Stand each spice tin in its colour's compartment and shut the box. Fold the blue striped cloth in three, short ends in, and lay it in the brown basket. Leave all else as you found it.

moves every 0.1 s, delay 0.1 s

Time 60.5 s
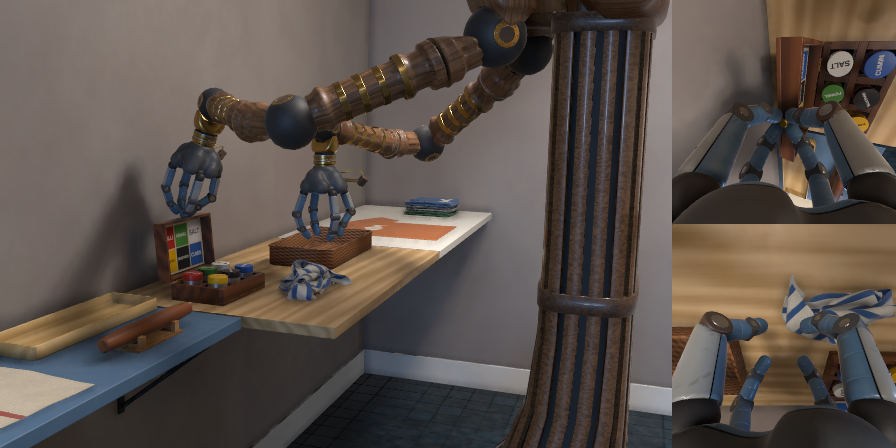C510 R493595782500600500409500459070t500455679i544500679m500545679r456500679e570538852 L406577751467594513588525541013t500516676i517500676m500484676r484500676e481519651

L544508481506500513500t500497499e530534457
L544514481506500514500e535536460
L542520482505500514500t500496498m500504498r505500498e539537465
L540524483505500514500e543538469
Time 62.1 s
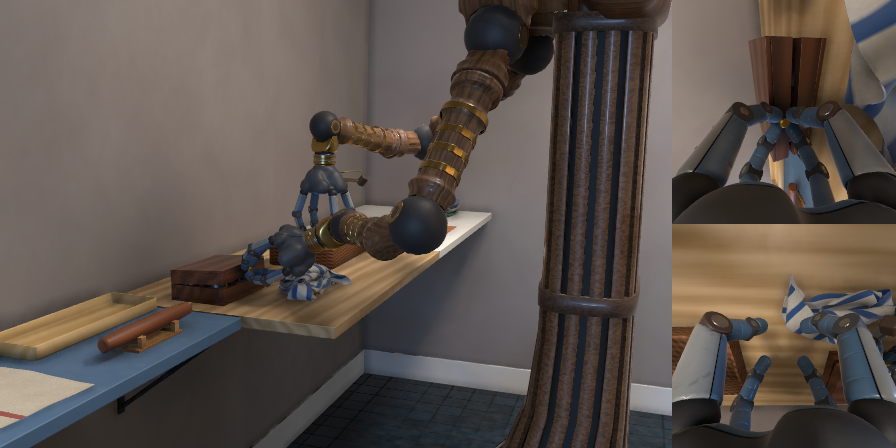C510 R493595782500600500409500459070t500455679i544500679m500545679r456500679e569538851 L450612734416544533555564554014t500518677i517500676m500484676r483501677e541563612

Lt500498499i497499498m500503498r504499498
hold
L501500500t500498499i495500498m499505498r505499498
Lt500497499i494500497m499506497r506499497
Rt500503500i497500500m500498500r503500500
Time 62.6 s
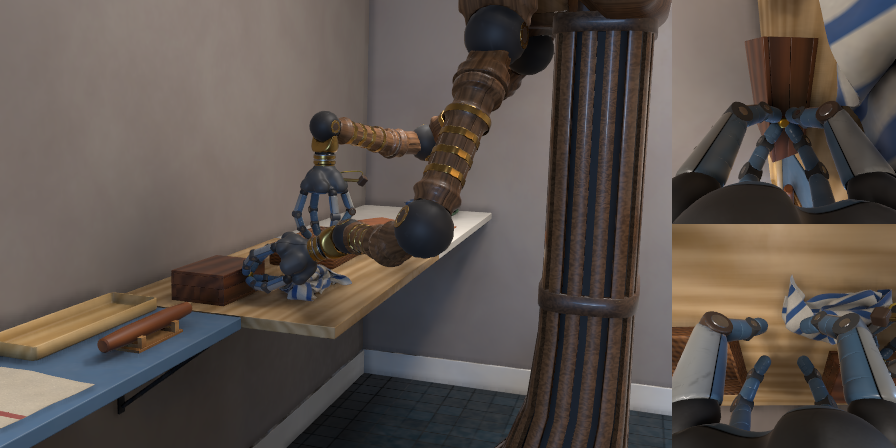C510 R493595782500600500409500459070t500455679i544500679m500545679r456500679e569538851 L450614733415541534553565555014t500517676i517500676m500483676r485501676e543564613

Rt500508500i492500500m500492500r509500500 L501500499t500500499i497500498m500503498r502499498
Rt500512500i488500500m500489500r513500500 Lt500506501i504501501m500495501r494500501
Rt500511500i488500500m500488500r511500500 Lt500510502i509501502m499491502r489500502
Rt500505500i494500500m500495500 Li509501503m499490503r489500503
Rt500503500i496500500m500495500 L501499500i509500503m499491503
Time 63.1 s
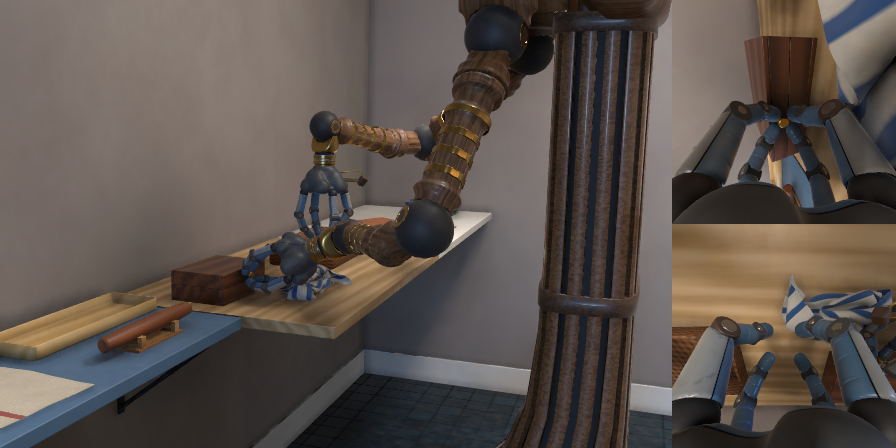C510 R493595782500600500409500459048t500467679i534500679m500535679r467500679e569538851 L450614733415541534553564555023t500522677i520500677m500480677r480500677e543564613

Rt500503499i495500498m500496498r506500498 Li508500503m500492503r498500501
Rt500501500i499500500m500498500r501500500 Li507500503m500492503
L501498500i507500503
L506494498m500493503
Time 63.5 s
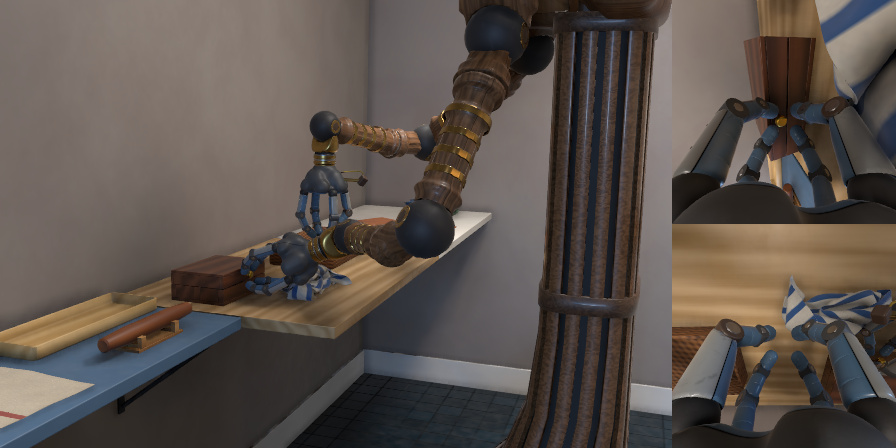C510 R493595782500600500409500459040t500470679i529500678m500530678r472500678e569538851 L451614733415541534553564555033t500527678i525500678m500474678r473500679e543564613

L512489495i505499502m501495502
L515483494i500499500m501500500
L516475495i497500499m500504499
L513464494500501500500i496500499e493487486
